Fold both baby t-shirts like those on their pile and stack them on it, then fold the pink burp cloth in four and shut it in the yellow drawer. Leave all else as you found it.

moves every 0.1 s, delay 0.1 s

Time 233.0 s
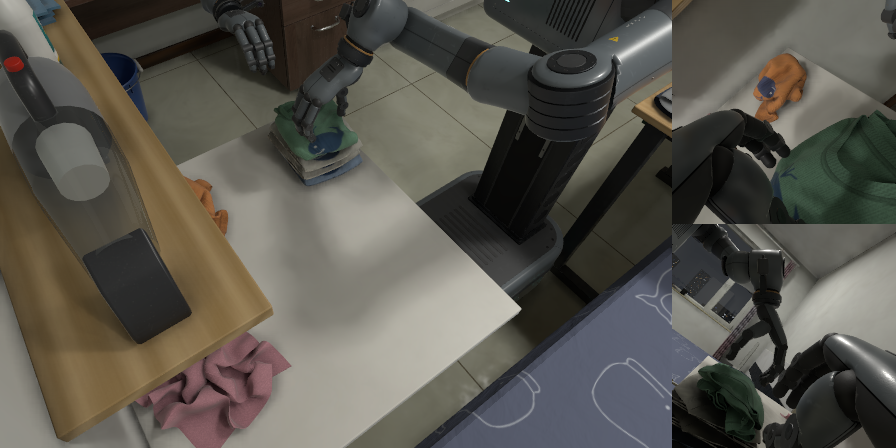C555 R464660460533571438533430437026t517526624i525568625m506568625r486568621e518629530 L495661420500600500585500553068t517495624i527411624m506410625r484411621e574600361

R490482502509508504500t500499500i500501500m500501500r500501500 L487498520500503501500i500502501r500502500
R490482501509509504500i500499500 L486499521500504501500t500496500i500504500m500501500r500503500
R490482500509509504500t500499500i500501500m500502500r500501500 L487499520500504500500t500499500i500503500m500503500
R491483499509509503500i500501500m500501500 L489499517500503500500t500499500i500500499m500501500
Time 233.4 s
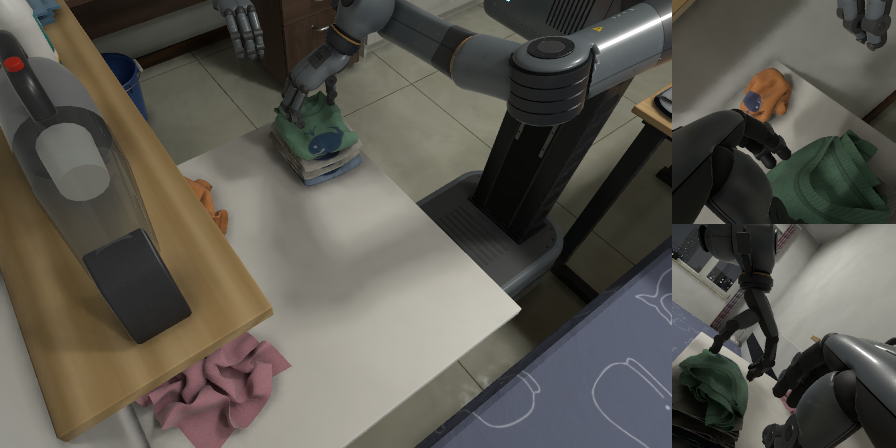C555 R459652460521581445529441425027t517525624i525568625m506569625r485569621e519621536 L489660428500600500588500548064t517493624i527415625m506411625r484413621e570600368

R491484498509509503500t500498500i500502500m500501500r500501500 L492499512t500494500i500503500m500503500e494497512
R491487498508509503500t500499500i500501500 L495500507t500499500i500501500m500501500
R492489498507508502500t500498500i500501500m500501500r500502500 L498503504i500499501
R492489497507508501500t501500500r500501500 L499507502i500498500
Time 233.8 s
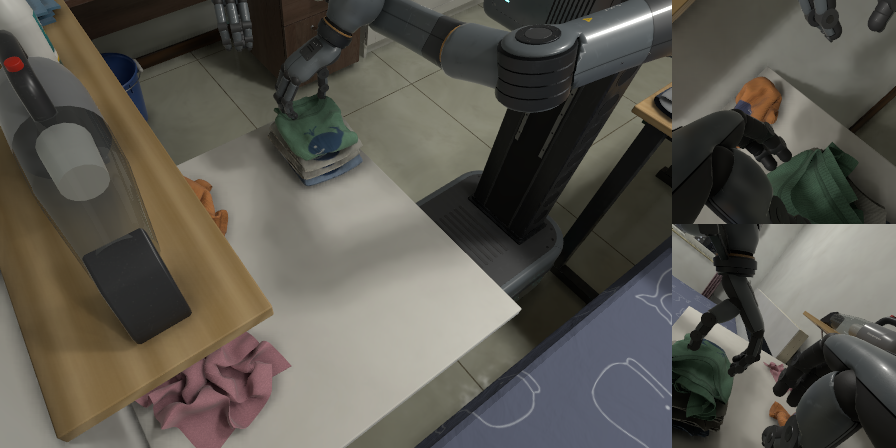C555 R455647460512587453522451415030t516524624i526570625m506570625r485570621e519614541 L486660433500600500588500547059t517490624i527416625m506414625r484414621e567600374

R492490496507509501500t500499500i500502500m500502500r500501500e500481505 L500510502t500503500i500497500m500499500r500498500
R492490496507509501500i500501500m500500499 L500511502t500502500i500499500r500499500
R493491496507509501500t500498500i500501500m500501500r500501500 L500512502t500503500i500497500m500497500r500497500
R493492496506508501500t500499500 L500512501t500501500i500499500m500499500r500499500
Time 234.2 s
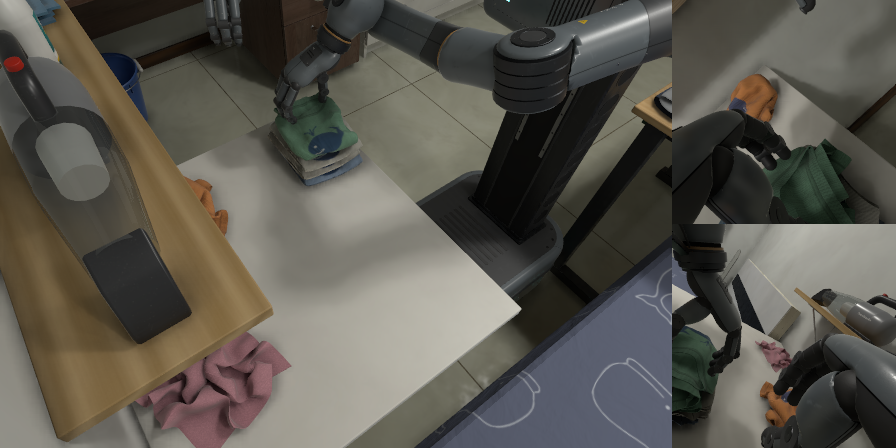C555 R451643459505592461511461409032t517523624i526571625m506571624r485571621e519606543 L486664434500600500589500547063t517493624i527413625m506413625r484413621e566601376

R493494496506508501500t500498500i500501500m500502500r500502500 L500510501t500504500i500496500m500496500r500496500
R493494496506508501500t500499500m500501500r500501500 L500508501t500502500i500499500m500499500r500499500
R494495497505507500500t500498500i500502500m500502500r500502500 L500507500t500506500i501494500m500494500r499494500
R494496497505506500500r500501500 L500506500
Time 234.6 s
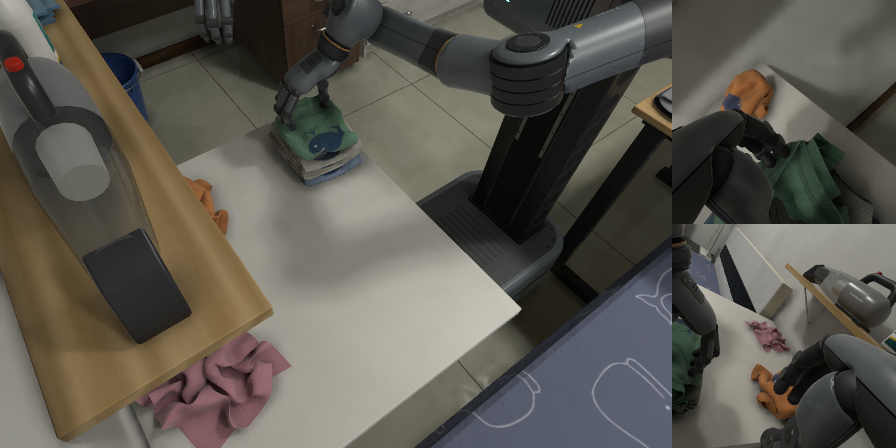C555 R448640458499596471499471404035t517521624i526572625m506573624r485573621e519601543 L485668434500600500588500547069t516496624i527410625m506410625r484410621e566604377

R496497498504505500500 L500504500t501505500
R498498499 L500502500i500499500
Lt501502500
Lt500498500i500501500m500501500r500505500
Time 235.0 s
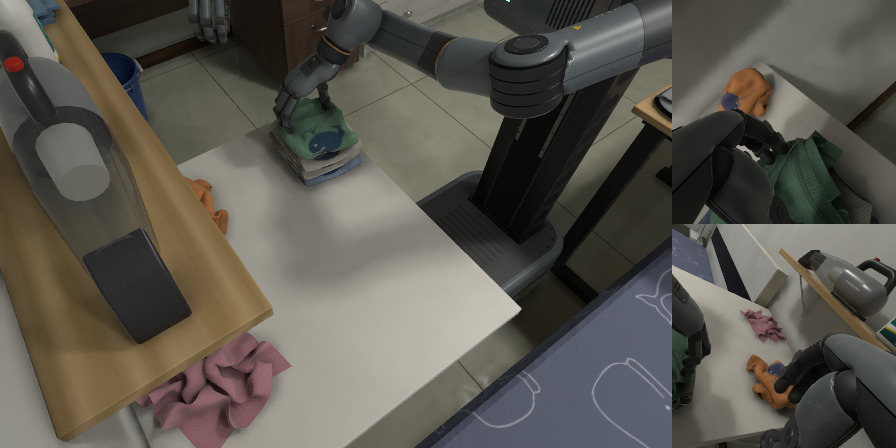C555 R446639457498597475493475403037t517520624i526574625m506574625r485574621e518599543 L485670434500600500588500547079t517502624i528406625m506405625r483406621e566605377

Lt500493501i500504501m500502500
Lt500489501i500506501m500503500
Lr500502500
R501499500 Lt500496500i500502500
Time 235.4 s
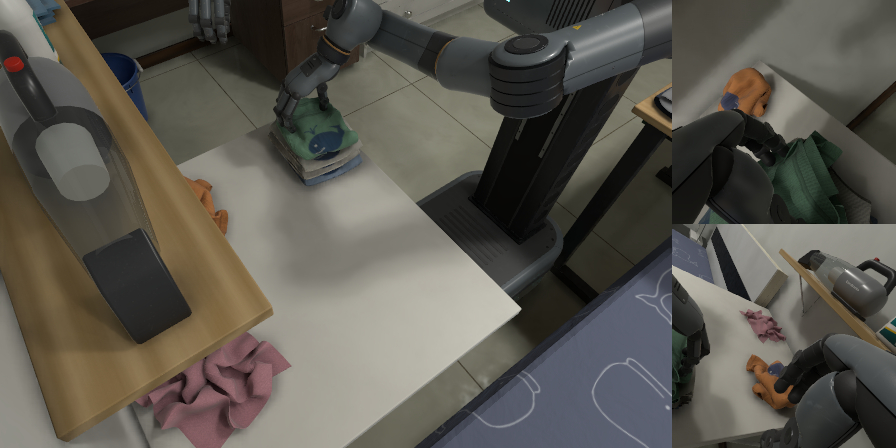C555 R446639457498597475493475403038t517520624i526574625m506574625r485574621e518599543 L485670435500600500588500547069t517494625i527410626m506408625r484410621e566605377

Lt500500499r500502500
R501499500 Lt500502499i500499499r500502500
Lt500502499r500503500
Lm500502500r500503500
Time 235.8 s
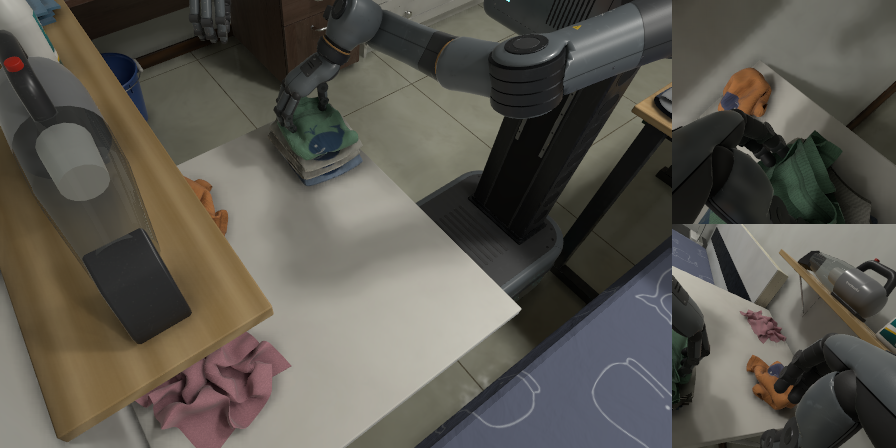C555 R446638457498597475493475403038t517520624i526574625m506574625r485574621e518599543 L485670435500600500588500547068t517494624i527411625m506408625r484412621e566605377

Li500501500r500503500
R499499499501502500500t500499500i500501500m500501500r500501500 L500501500t500501500i500499500r500501500
R496498498503504500500 L500503501t500505500i500497500m500497500r500495500
R495497497505505499500t500499500 L500505501t500506500i500495500m500496500r499492500
R495497497505505499500 L500504500t500511500i501491500m500490500r499488500
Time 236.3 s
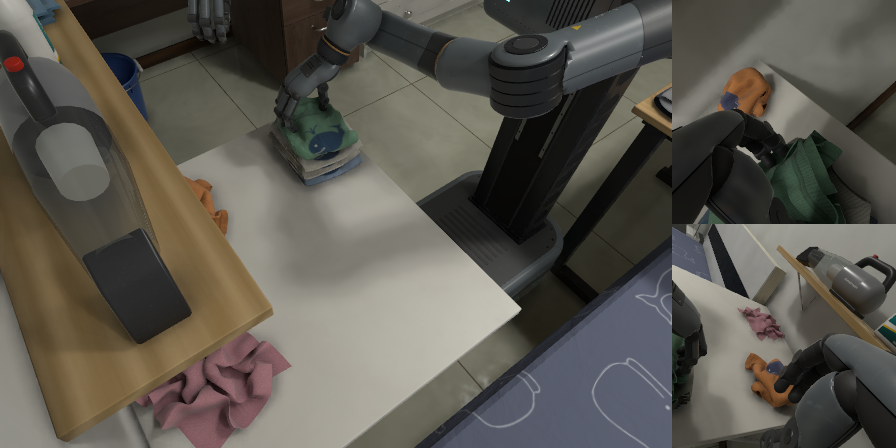C555 R446638457498597477490477403039t517519624i526574625m506575625r485575621e518598543 L485670435500600500588500547070t517496624i528409625m506409625r484413621e566605377

R496498497504505500500 L500503500t500505500i500496500m500496500r499494500
R497498498502504500500 L500501500t500508499i501493499m500493499r499493500
R498498498502503500500 L501497500m500494499
R499499499502502500500 L501492500t500506498m500493499
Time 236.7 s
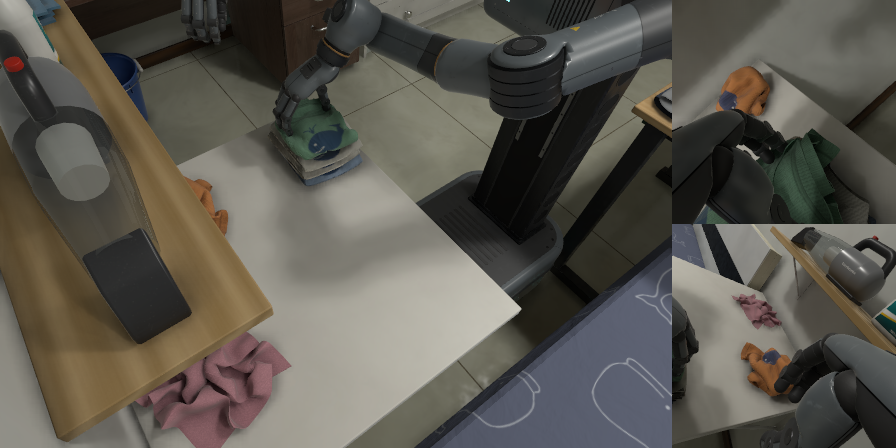C555 R444637456497598483483483403039t516519624i526575625m506575625r485575621e517596541 L485671435500600500588500547086t517505624i528402625m506403625r483402621e566606378

R499500499501502500500 L500487499t500503499i500500501m500496500
R499499499501502500500 L500483499t500499500m500500501
R499499499501502500500 L501482499t500498501m500502501e500488496
R499499499501502500500 L501483499
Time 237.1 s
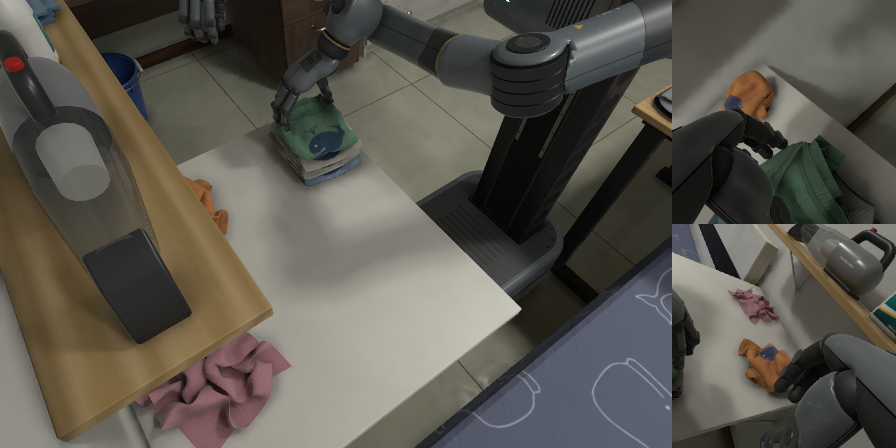C555 R443637456497599485480485403039t516519624i526575625m506575625r485575621e517596541 L485666434500600500588500547096t517510623i529398625m506396624r483399621e566604376

R499499499 L501484497i500501500
R500499499501501500500 L502487496m500501500
R500500498 L503489493500501500500t500498501m500499500
R499499499501501500500 L504489490t500494502i500502501m500501500
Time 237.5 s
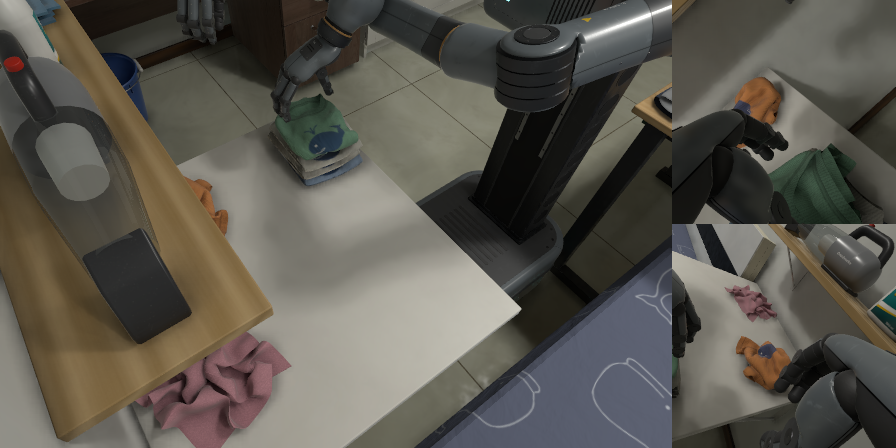C555 R443637455497599487478486403039t516519624i526575625m506575625r485575621e516595541 L486660433500600500588500547093t517508623i528400625m506398625r483399621e567600374

R499499499501501499500 L505489486500501500500t500499500i500499500m500499500r500501500
R500499499501501499500 L507490483500502500500t500497501i500502501m500501500
R500500499501501500500 L508491480500502500500t500501499i500500499r500501500
R500499499 L509491477500502500500t500499500i500499500m500500499r500501500e511491479
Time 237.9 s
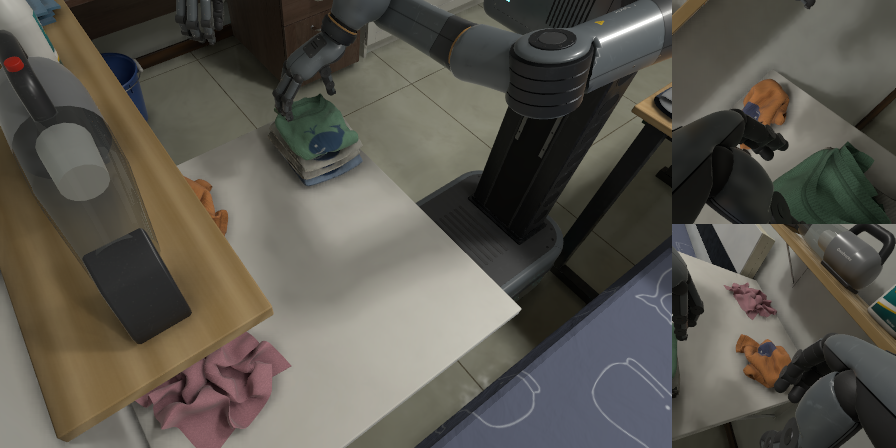C555 R442636455497599488477488404039t516519624i526575625m506575625r485575621e516596540 L488655428500600500589500545089t517505624i528400625m506398625r483400621e570598368

R499499499501500500500e498499498 L509491475500502500500t500495501i500501500m500501500r500502500
L509492473500502499500t500501500i500501500m500499500
R500499499501501500500 L510493471500503499500t500498500m500501500r500502500
L511494470500503500500t500502499m500502500
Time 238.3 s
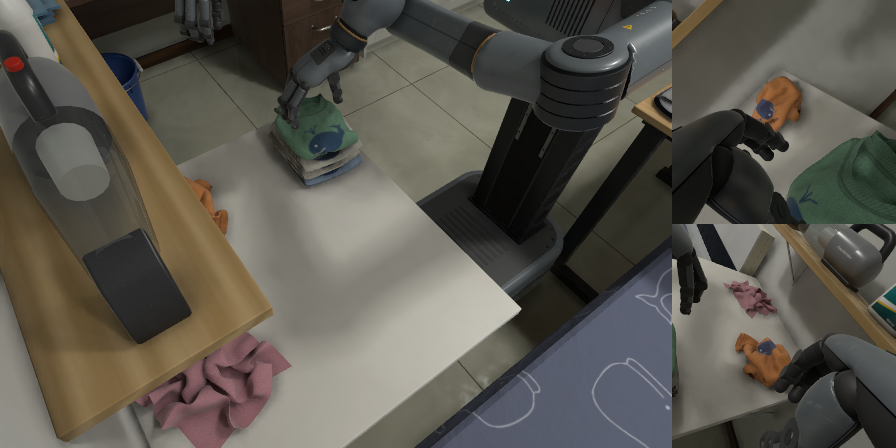C555 R442636455497599489476489404039t516519624i526575625m506575625r485575621e515595539 L492651417500600500591500542085t517502625i528402626m506399625r483402621e576594358

R500499500501500500500 L511493469500502500500t500500499i500503499m500505500r500502500
R499499500501500500500 L512493468500503500500t500499500i500501500m500501500
L512494467500503500500t500493501i500503500m500502500r500502500
R500499499501500500500 L512495467500503500500t499500500i500500499m500501500
